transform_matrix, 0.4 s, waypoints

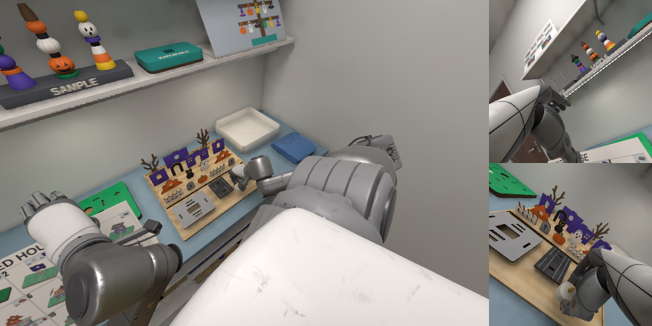R 386 -486 871, 0 0 -100, 96 -28 0, 19, tips 14 25 134, 17 72 135, 7 47 72, -11 44 64. L 491 -39 1201, 68 0 -74, -74 0 -68, 104, tips 9 10 133, 25 -112 135, 6 -113 135, -11 -113 131. Base. Head -58 47. Camera 94 -71 1569, 36 -58 -73, -85 -53 0
right matrix: 0.276 0.961 0.001 0.386 0.961 -0.276 -0.003 -0.486 -0.003 0.002 -1.000 0.871; gripper: 0.019; thumb: 0.014 0.025 0.134; index: 0.017 0.072 0.135; middle: 0.007 0.047 0.072; ring: -0.011 0.044 0.064
left matrix: -0.002 -0.737 0.676 0.491 -1.000 0.003 0.000 -0.039 -0.002 -0.676 -0.737 1.201; gripper: 0.104; thumb: 0.009 0.010 0.133; index: 0.025 -0.112 0.135; middle: 0.006 -0.113 0.135; ring: -0.011 -0.113 0.131
base: 0.000 0.000 0.000
head: -1.014 0.821

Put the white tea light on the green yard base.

right matrix: 0.090 0.996 0.000 0.459 0.996 -0.090 -0.001 -0.436 -0.001 0.000 -1.000 0.907; gripper: 0.004; thumb: 0.015 0.038 0.131; index: 0.018 0.059 0.132; middle: 0.007 0.048 0.068; ring: -0.011 0.045 0.061
left matrix: -0.002 -0.738 0.675 0.492 -1.000 0.003 0.000 -0.039 -0.001 -0.675 -0.738 1.201
